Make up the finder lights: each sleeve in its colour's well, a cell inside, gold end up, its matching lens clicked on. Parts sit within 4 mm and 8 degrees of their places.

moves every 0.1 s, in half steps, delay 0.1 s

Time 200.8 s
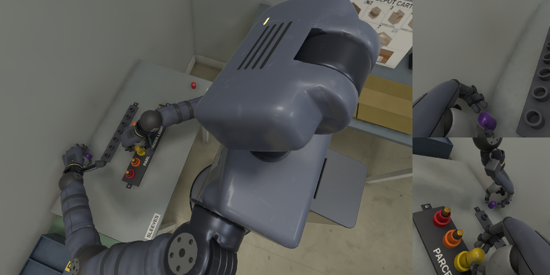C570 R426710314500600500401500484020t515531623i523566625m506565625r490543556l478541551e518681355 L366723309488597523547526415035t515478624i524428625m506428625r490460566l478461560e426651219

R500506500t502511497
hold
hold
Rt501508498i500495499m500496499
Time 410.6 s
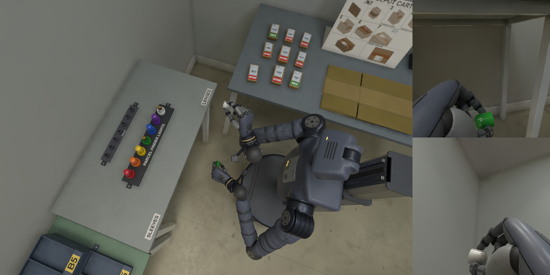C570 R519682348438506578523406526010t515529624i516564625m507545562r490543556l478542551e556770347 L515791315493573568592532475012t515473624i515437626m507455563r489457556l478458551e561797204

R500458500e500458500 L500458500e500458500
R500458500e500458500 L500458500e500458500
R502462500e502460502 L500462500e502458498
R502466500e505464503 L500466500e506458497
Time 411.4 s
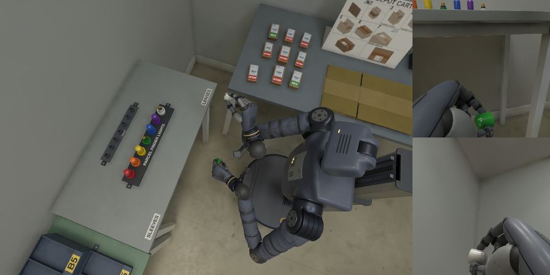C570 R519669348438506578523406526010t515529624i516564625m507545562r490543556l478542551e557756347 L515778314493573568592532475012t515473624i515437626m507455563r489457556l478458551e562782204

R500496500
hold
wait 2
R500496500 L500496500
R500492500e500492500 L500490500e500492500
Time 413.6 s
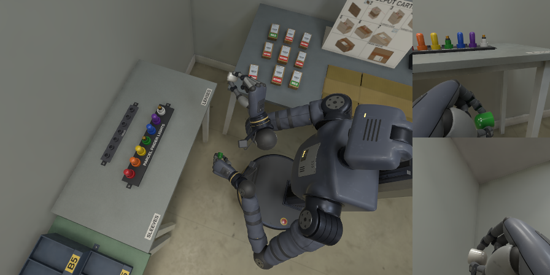C570 R519636348438506578523406526010t516529624i516564625m507545562r490543556l478542551e556724347 L515745314493573568592532475012t515473624i515437626m507455563r489457556l478458551e561751204

R500462502e500460502 L500460500e502460500
R500458500e500460500 L500458500e500460500
R500458500e500460498 L500458500e500460500
R502460500e500460500 L500460500e500460500
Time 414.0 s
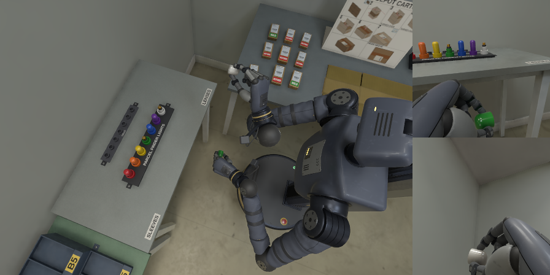C570 R519628348438506578523406526010t516529624i516564625m507545562r490543556l478542551e556715347 L515737314493573568592532475012t515473624i515437626m507455563r489457556l478458551e561742204

R502462500e500460500 L500462500e500460500
R500460500e500460500 L500462502e500460500
R500460500e500460500 L500460500e500460500
R500460500e500460500 L502460500e500460500
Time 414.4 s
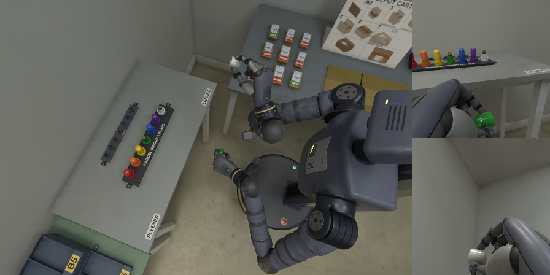C570 R519619348438506578523406526010t516529624i516564625m507545562r490543556l478542551e556706347 L515728315493573568592532475012t515473624i515437626m507455563r489457556l478458551e561734204

R500460500e500460500 L502460500e500460500
R500460500e500460500 L500460500e500460500
R500462500e500462500 L500460500e500460500
R500462500t500510498i501489497e500462500 L500462500e500460500
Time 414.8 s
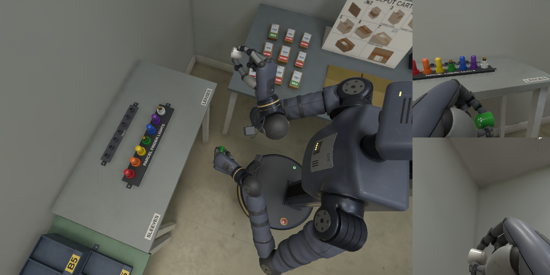C570 R519611348438506578523406526010t516529624i516564625m507545562r490543556l478542551e556698347 L515720314493573568592532475012t515473624i515437626m507455563r489457556l478458551e561725204

R500460500e500462500 L500462500e502460500
R502458500e500458500 L500458500e500460500
R502460500e500460500 L500458500e500460500
R500462500e500462502 L500460500e500460500
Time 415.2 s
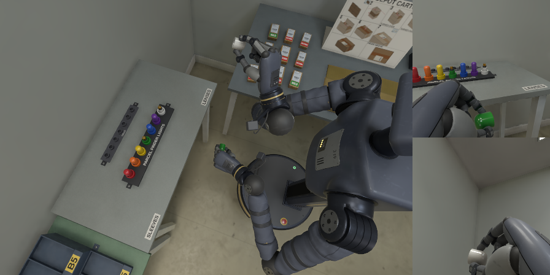C570 R519601348438506578523406526011t516529625i515564625m507545562r490543556l478542551e556689347 L515710314493573568592532475012t515473624i515437626m507455563r489457556l478458551e561716204

R500460500e500460500 L500460500e500460500
R500458500e500458500 L500460500e500460500
R500458500e500458500 L500458500e500460500
R500460500e500460500 L502460500e500460500
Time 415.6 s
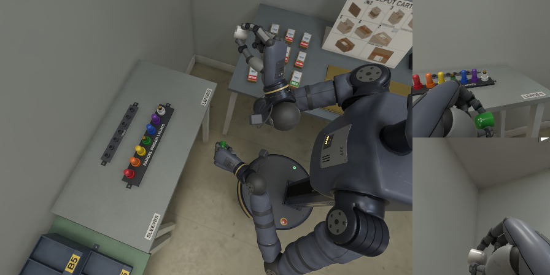C570 R519593348438506578523406526011t516529625i515564625m507545562r490543556l478542551e556680347 L515702314493573568592532475012t515473624i515437626m507455563r489457556l478458551e561708204

R500460502e500462500 L502460502e500460500
R500460502e500460500 L500460502e500460500
R502460500e500460500 L500458500e500460500
R502460500e500460500 L500460500e502460500
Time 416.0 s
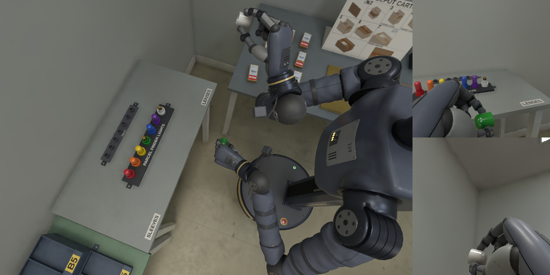C570 R519585348438506578523406526011t516529625i515564625m507545562r490543556l478542551e556672347 L515693315493573568592532475012t515473624i515437626m507455563r489457556l478458551e560699204

R500460500e500460500 L500462500e502458500
R500458500e500458500 L500458500e500458500
R500458500e500458500 L500458500e500458500
R500462500e502462502 L500462500e502458498
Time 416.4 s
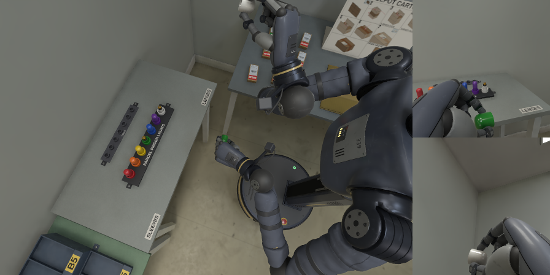C570 R519576348438506578523406526011t516529625i515564625m507545562r490543556l478542551e556663347 L515684315493573568592532475012t515473624i515437626m507455563r489457556l478458551e561690204

R500470500e505466503 L500470500e506460497
R502476500e505474503 L500476500e506468497
R502482500e502480502 L500482500e504478499
R500488500 L500488500e500488500
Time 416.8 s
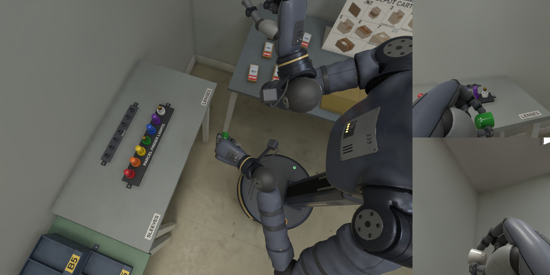C570 R519569348438506578523406526011t516529625i515564625m507545562r490543556l478542551e557657347 L515678315493573568592532475012t515473624i515437626m507455563r489457556l478458551e562683204

hold
L500496500
hold
hold
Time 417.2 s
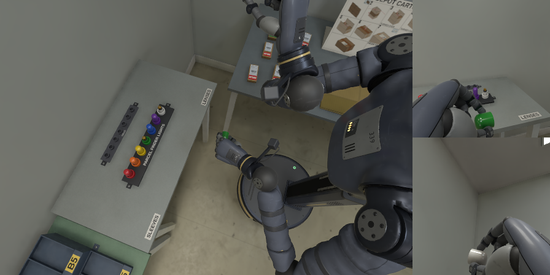C570 R519569348438506578523406526011t516529625i515564625m507545562r490543556l478542551e557656347 L515677315493573568592532475012t515473624i515437626m507455563r489457556l478458551e562682204

hold
Lt500489497i502512496 B503500501
B510500502
B521500503
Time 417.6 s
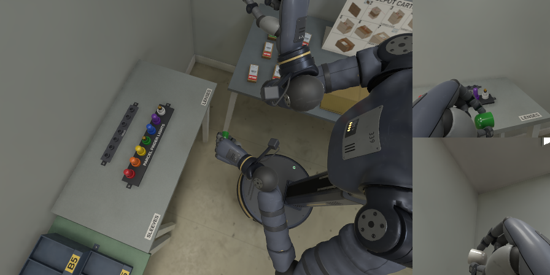C570 R518568348437506578524406526011t516529625i515564625m507545562r490543556l478542551e555656347 L514677314492573568592532476012t515473624i515438625m507455563r489457556l478458551e560682204

Rt499511497 B533500503
B544500504
B552500505
Lt502487497 B558500507
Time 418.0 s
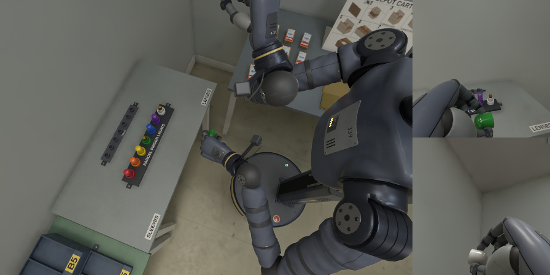C570 R500568352436506576523406526010t514529624i515564625m507545562r490543556l478542551e537656352 L496677318491573568592532478012t514474624i515438625m507455563r489457556l478458551e545682208

B563500509
R500498500 B565500510
Rt502510497 B566500511
B565500511
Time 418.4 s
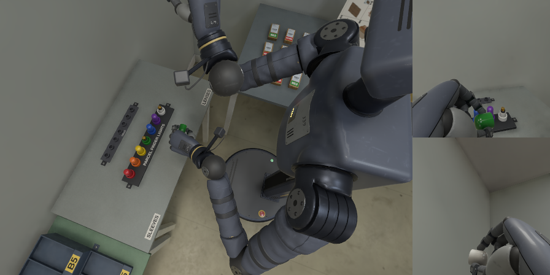C570 R471568357434506575522406527010t514529624i515564625m507545562r490543556l478542551e509656358 L468677323490573568593532480012t515474624i515438625m507455563r489457556l478458551e520682215

B561500511
B555500509
B548500508
B539500507
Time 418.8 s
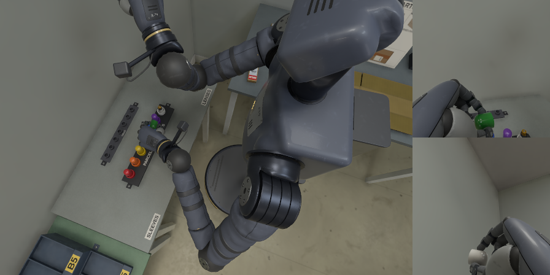C570 R443569361432506573521406528011t515529624i515564625m507545562r490543556l478542551e483656363 L441677327488573567593532483012t515474624i515438625m507455563r489457556l478458551e499682220

B529500506
L506498499 B518500503
hold
hold
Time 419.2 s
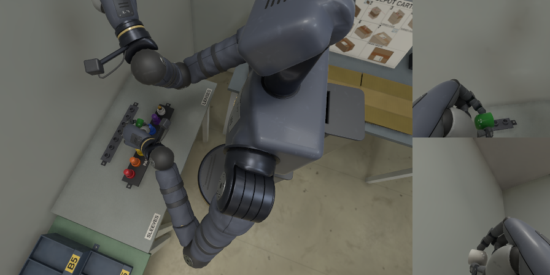C570 R436569362431506572521406528011t515529624i515564625m507545562r490543556l478542551e474656364 L435678328487573567593532483012t515474624i515438625m507455563r489457556l478458551e492682221

R510498498 B500500500
R498508502501500496500e497496521 L505498495496502503500
R479524509505500491500e498496541 L499502492492502503500
R470540517506500487500e501498562 L498504488489504506500t503487497i501510497
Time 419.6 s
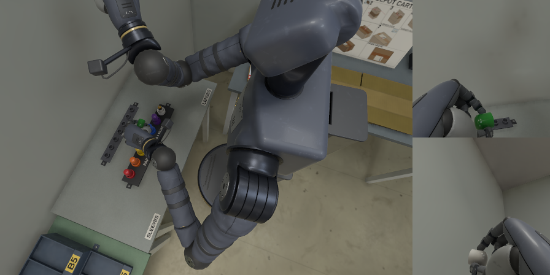C570 R436571362431507572518405526011t515529624i515564625m507545562r490543556l478542551e474656368 L436677326487574566593533482012t515474624i515438625m507455563r489457556l478458551e491681220

R470552519507500483500e506498576 L507504483483506509500
R473562520509500478500e514506575 L512504476479508511500
R469574521510498474500e527524559 L512506474478510514500
R467580521510498472500e537540543 L510510474478510514500
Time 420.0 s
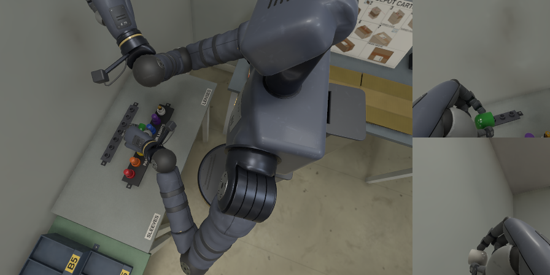C570 R429584367433512573503402519011t515529624i515564625m507545562r490543556l478542551e477658383 L438679321484582555589536472012t516473624i515438625m507455563r489457556l478458551e489677215

R469584521510498472500e540542538 L508512474478510514500
R475586520512498472500 L509514476476510514500
R479586521512496472500 L511514476476508512500
R485586521510496474500 L511514478477508512500
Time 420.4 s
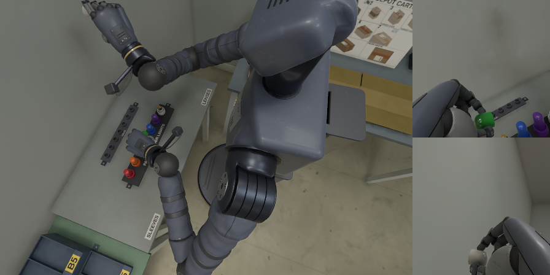C570 R423603371435519573483402510011t515529624i515564625m507545562r490543556l478542551e486667392 L439682316479589541583538459012t516473624i515438625m507455563r489457556l478458551e488673210

R489588518510496474500 L511518478478510514500
R491590518510496472500 L509520478476510514500
R495592517508494471500 L509520478476508514500
R500592516508494472500 L509520482477508512500
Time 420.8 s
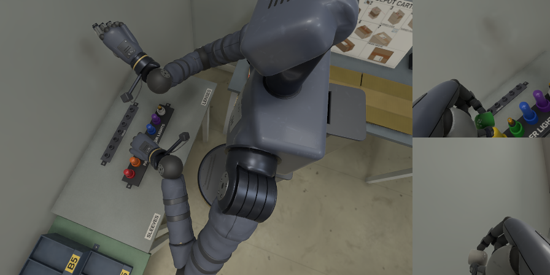C570 R421626375437528572460408501011t515529624i515564625m507545562r490543556l478542551e498674399 L441687310472593525575538445012t516473624i515438625m507455563r489457556l478458551e488670207

R504592516508494472500 L509522482477510512500
R508592515508494472500 L509522482478510514500
R514592514508492471500e552512537 L509522482476510514500
R518592513508492471500e552506538 L507524483476508514500
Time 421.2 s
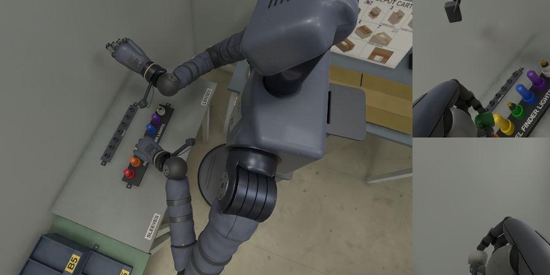C570 R423644378439535572445417493011t515529624i515564625m507545562r490543556l478542551e510678406 L443691306465593513568534435012t516473624i515438625m507455563r489457556l478458551e488668205

R522592513508492472500e554504534 L508526485478508514500
R526592512508492472500e555504530 L508528485477510512500
R532592511506492471500t502510498e553502530 L508528485476510512500t500488497i502511497
R536590509506490471500e553498530 L506528487476508514500
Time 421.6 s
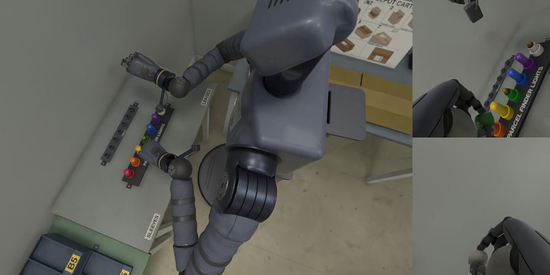C570 R428665381443543570429431485011t515529624i515564625m507545562r490543556l478542551e521679413 L444697302457590499560528425012t516473624i515438625m507455563r489457556l478458551e489668204

R540588508506490471500e553494530 L506528489478508514500
R544586509506490471500e551492529 L508530489478510514500
R550584509504490471500e551488529 L508530489476510514500
R554582508504490471500e549486527 L506532489476508514500
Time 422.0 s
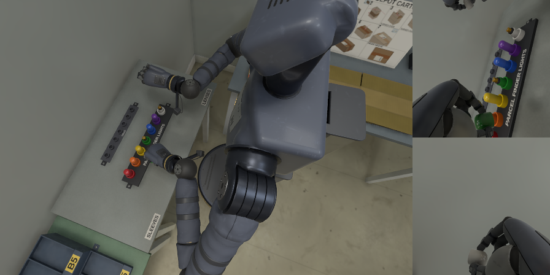C570 R440686383449553568416451475011t516529624i515564625m507545562r490543556l478542551e533677420 L446704299446583485551518416012t515473624i516437626m507455563r489457556l478458551e490669204

R558580507503490469500e546484525 L504532489477508512500
R562578507503490469500e544482526 L505534491477510512500
R564576506504490471500e544478526 L505534493478510514500
R568574506502490471500e542476524 L505534495478510514500
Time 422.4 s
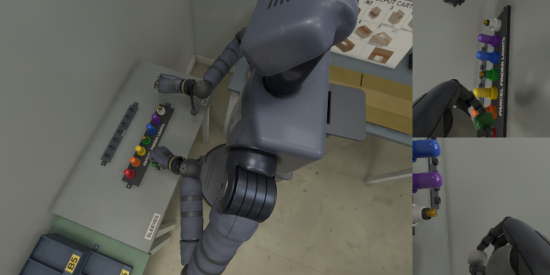C570 R451701384455560566411469468011t516529624i515564625m507545562r490543556l478542551e543673426 L446710297439575477545509411012t515473624i516437626m507455563r489457556l478458551e491671206

R572568505501490469500 L505534495477508512500
R569560504502490471500 L503532493487504508500
R563552504500490476500 L501528496496502503500
R555540504499492480500 L501524496
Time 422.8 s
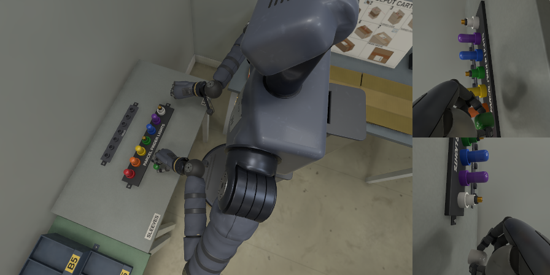C570 R467715386463567564409488460011t516529624i515564625m507545562r490543556l478542551e551668430 L447717295433569472541502409012t515473624i516437626m507455563r489457556l478458551e493672207

R545530501500494484500 L500518498t502488497
R533522501500496488500t501512497i502488496 L500514500
R520514501501498492500 L500510500
R510506500
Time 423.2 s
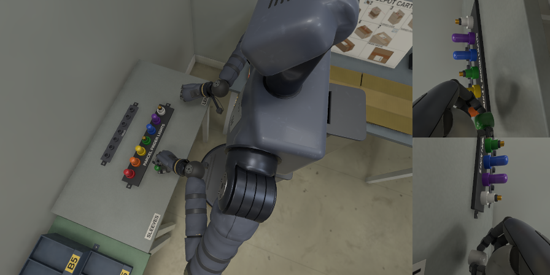C570 R474720386467570563410497457010t516529624i516563625m507545562r490543556l478542551e554665432 L447720295433569472541502409012t515473624i516437626m507455563r489457556l478458551e493673207

R504502499
hold
hold
R498506500 L502506500
R498514500502500498500 L502512500498500502500
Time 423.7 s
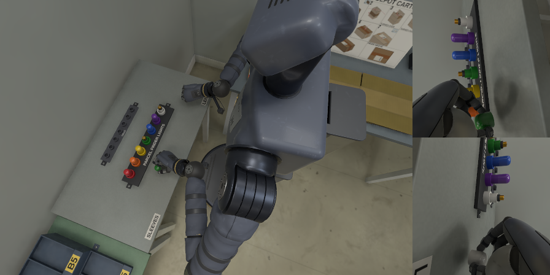C570 R475721386468570563410497457010t516529625i516563625m507545562r490543556l478542551e554666432 L447721295433569472541502409012t515473624i516437626m507455563r489457556l478458551e493673207

R500516500 L502516500
R500516500 L500516500
R500514500 L500512500
R500510500 L500508500
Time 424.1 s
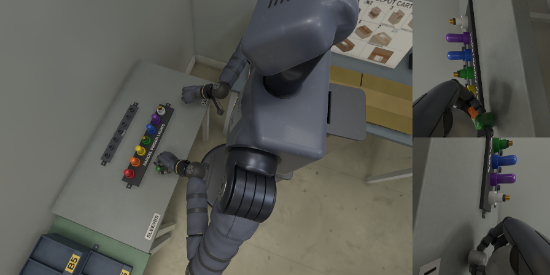C570 R475725386468570564410498457010t516529625i516563625m507545562r490543556l478542551e554667431 L447724295433568471541502409012t515473624i516437626m507455563r489457556l478458551e494674208

L500506500e494500501
R500502500
R500502500
hold
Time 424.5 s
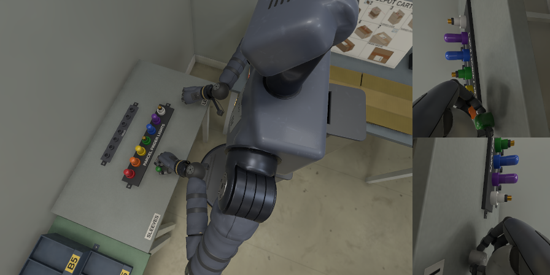C570 R475725386468570564410498457010t515529624i516563625m507545562r490543556l478542551e554667431 L447725295433568471541502409012t515473624i516437626m507455563r489457556l478458551e494674208

hold
Rt501506499i501495499 Lt501494499i500506499
Rt501500500i500499500 Lt499500500i500501500
R500500500t500498500i500501500 L500498500t500502500i500499500
Rt500497500i500502500 Lt500503500i500498500
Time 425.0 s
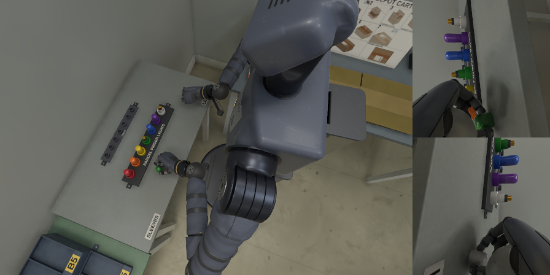C570 R475725386468570564410498457012t515528625i516564625m507545562r490543556l478542551e554667431 L447725295433568471541502409014t515475625i515436626m507455563r489457556l478458551e494674208

Rt500497500i500504500 Lt500503500i500496500
Rt500492500i500508500m500499503r500499502l500499501 Lt500507500i500491500m500500502r500501502l500501501
Rt500492500i499509500m500498507r500497504l501497503 Li500490500m500502506r501504504l500500503
Rm500499509r500499505l500499504 Lt500504500i500493499m500502507r500501505l500501504
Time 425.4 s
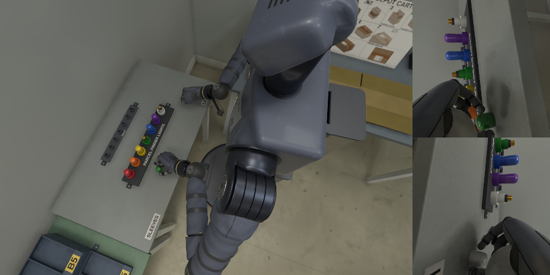C570 R475725386468570564410498457022t515521625i515572625m507544565r490542558l478540552e554667431 L447724295433568471541502409024t515481624i515428626m507455565r490458558l478459552e494674208

R500494500r500499503l500499503 L500494500m500501507r500501503l501503504
R500486500m500501505r500500502l500500505 L500488500m500500505r500499504l501502505
R500476502i500501500r500500502e494488511 L500478500
R500470502498500500500r500500502l501500504 L500468500502498500500m500500502r500499503
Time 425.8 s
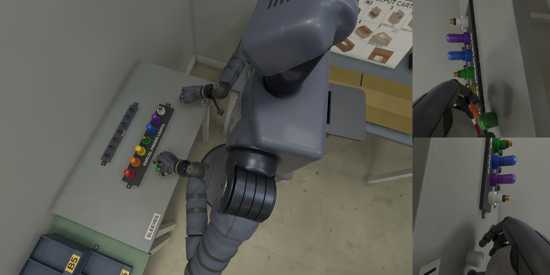C570 R475722386468570564410498457027t515518625i515575625m507544573r490541562l478539557e553666432 L447722295433568471541502409026t515482624i515425625m507457573r490459563l478461558e493673208

R500462500491502497500r500500502 L498462500505496493500r500500502l500500502
R498458502485506496500r500500502 L498458500508492487500
R499458504477510493500r500500502 L498458498513486480500r500501501
R499460504471512492500m500500501 L496460499518484475500r500501501
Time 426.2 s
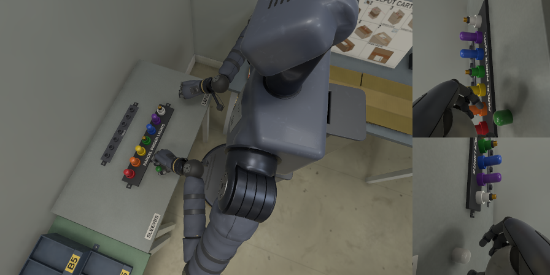C570 R475714386473578557408496461027t515518625i515576625m507544574r490541564l479539560e553662436 L447713295441576472547504412026t515482624i515425625m507457574r490459565l478461560e491672207

R497464505468512491500r500499501 L495462497520482473500l501500500
R497466505468512491500r500499501 L495464497520482473500
R499470506470512490500 L493468497520482473500
R499472506470514490500 L495472497518482473500
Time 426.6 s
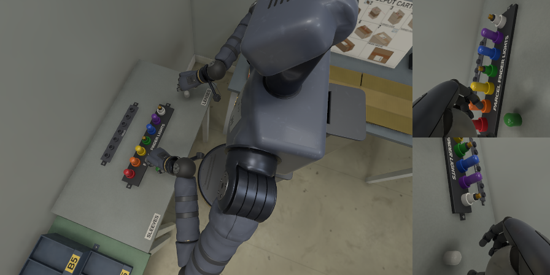C570 R475707387484591539404495471027t515518625i515576625m507544574r490540566l479539560e553653441 L447706295461590479559506420026t515482624i515425625m507457574r490460566l479461560e488668205

R499476504468514491500 L495476497518482473500e482480491
R499480506468512491500 L495480497520482473500e484478488
R499484506468512491500 L495484497520482471500e492482487
R499486506469512493500 L495486495520482473500
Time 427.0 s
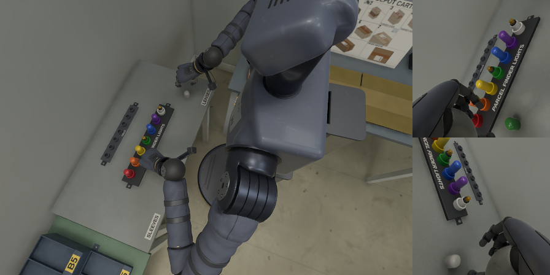C570 R475703387495599515402497483027t515518625i515576625m507544574r490540566l479539560e554644445 L446702294486599491572504431026t515482624i515425625m507457574r490460566l479461560e486664203

R499490506471512492500 L495492495518484475500
R499494506474512492500 L495498497517486477500
R499496504485506496500 L496500499510490486500
R500500502494502499500
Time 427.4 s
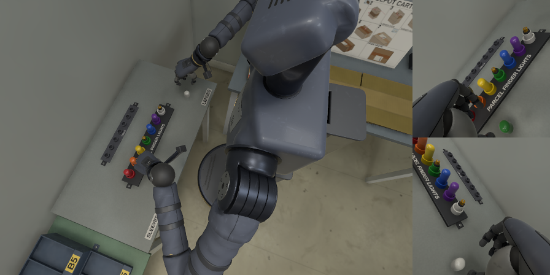C570 R475701387499600500401499489027t515518625i515576625m507544574r490540566l479539560e555638447 L446701294499600500578501437026t515482624i515425625m507457574r490460566l479461560e486662200

hold
R500500500 L502498500
hold
Rt500497500i501504501m499500504
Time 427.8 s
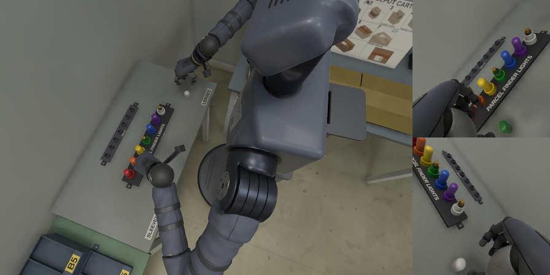C570 R475701388500600500401500489027t515518625i515576625m507544574r490540566l479539560e555637447 L446701294499600500578501438026t515482624i515425625m507457574r490460566l479461560e486662200

Rt500488501i503514502m499505522
Rt500478500i506523500m498522541
Rt501475498i506521498m498554543
Rt501481497i506515498m499549527
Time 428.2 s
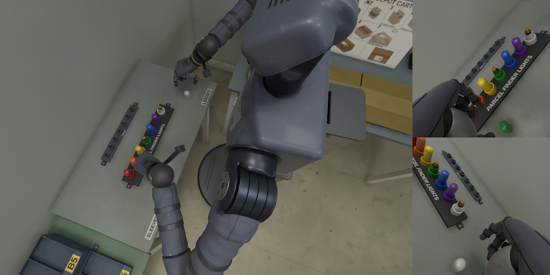C570 R475701388500600500401500489070t515498625i520597626m503566617r490540566l479539560e555637447 L446701294499600500578501437026t515482624i515425625m507457574r490460566l479461560e486662200

Ri504508498m503536507
Rt500496499i502504499m503518500
hold
hold
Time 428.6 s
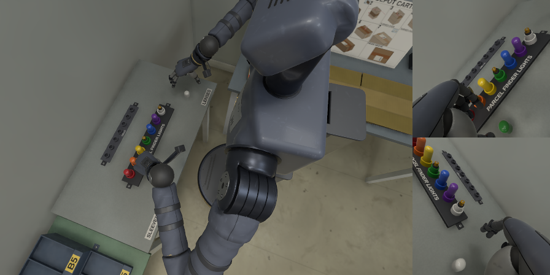C570 R475701388500600500401500489096t515487623i524606624m507606625r490540566l479539560e555637447 L446701294499600500578501437026t515482624i515425625m507457574r490460566l479461560e486662200

Rm500501500 Lt500503500i500495501m499500504
Lt500512501i502485502m498495522
Lt500522500i504477500m498473543
Lt500525498i507478498m500448544
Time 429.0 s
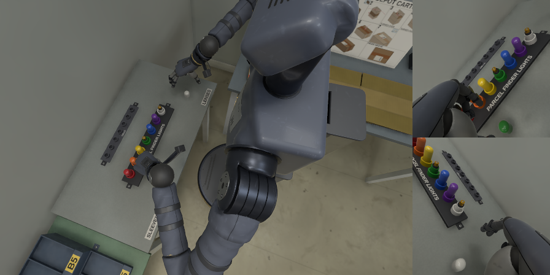C570 R475701388500600500401500489096t515488623i524606624m507607625r490540566l479539560e555637447 L446701294499600500578501437048t515494625i518409627m505452599r490460566l479461560e486662200

Lt500519498i504488498m502448527
Li504492498m501463507
Lm501482500
hold
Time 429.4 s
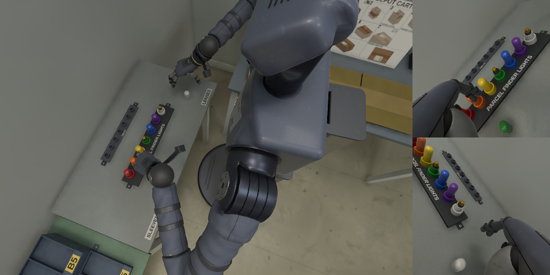C570 R475701388500600500401500489096t515488623i524606624m507607625r490540566l479539560e555637447 L446701294499600500578501437096t515512623i523394624m506395625r490460566l479461560e486662200

Lm500497500
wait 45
Rt500514501i500487501m500491500 L500502500t500487502i500513502m500509500
R500502500t500518501i500484501m500488500 L500504500t500483502i500517502m500512500
R500506500t500516501i500486501m500488500 L500506500t500485501i500515501m500512500
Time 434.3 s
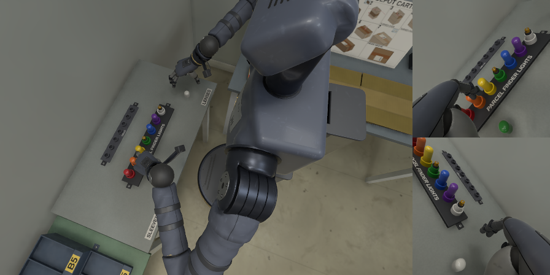C570 R475702388500600500401500489078t515502624i524592625m507597625r490540566l479539560e555638447 L446702294499600500578501437078t515499625i524408626m506403625r490460566l479461560e486662200

R500508500t500514500i500488500m500488500 L500508500500500498500t500490500i500511500m500512500
R500510500500498500500t500513500i500488500m500488500 L500510500t500490500i500510500m500512500
R500512500t500512500i500489500m500488500 L500512500t500487500i500511500m500512500
R500514502500498500500t500509500i500490500m500488500 L502516500t500489500i500511500m500512500
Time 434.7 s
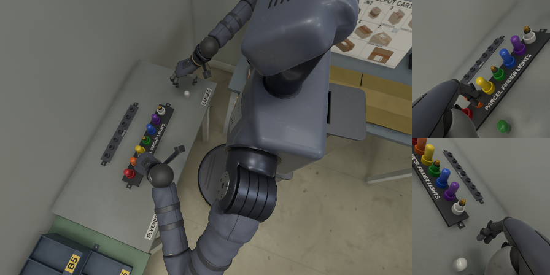C570 R475704388500600500401500488051t515515624i524579625m506584625r490540566l479539560e555639447 L446704294500600500578500437055t515488625i524420626m506416625r490460566l479461560e486662201

R500516502500496500500t500502500i500495500m500489500 L502518500t500491500i500505500m500511500
R500520502500496500500t500502500i500496500m500495500 L500520500500502500500t500498500i500504500m500505500
R500522500500496500500t500498500i500499500m499500500 L500522500t500501500
R498522500500494500500t500509499i499494499m500497499r500500499l500500499 L500524500t501493498i500506499m500503499r500500499l500500499
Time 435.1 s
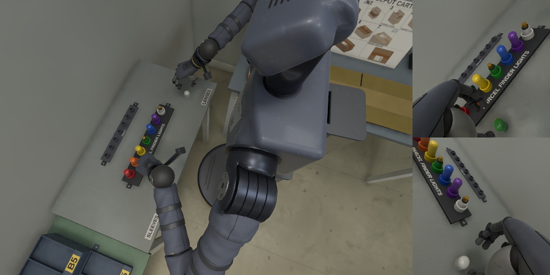C570 R475708388500600500401500486040t515519624i524573625m506575625r490540566l479539560e556640446 L446708294500600500577500437040t515481625i524427626m506425625r490460566l479461560e488663201

R498522502502494500500t500502500i500499500m500498500r500500501l500499500 L500524500t500498500i500501500m500502500r500500501l500500499
R500520502t500508499i500495499m500495499r500500499l500500499 L502522498t500492499i500504499m500504499r500500499
R500518502500498500500t500498501i500502501m500500501r500500501l500500501 L500518500t500502500i500498500m500500501r500500501l500500501
R500516500500496500500i500502500 L500514500t500502500
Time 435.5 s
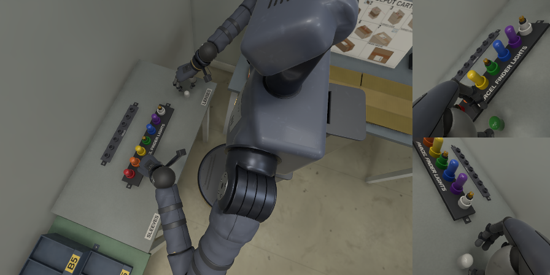C570 R475712388500600500402500482031t515525624i524570625m506571625r490540565l478539559e556642446 L446713294500600500577500437031t515475624i524430625m506428625r490460565l479461559e489665201

R500514500 L500514500
R500510500 L500512500
R500508500 L500508500
L500504500
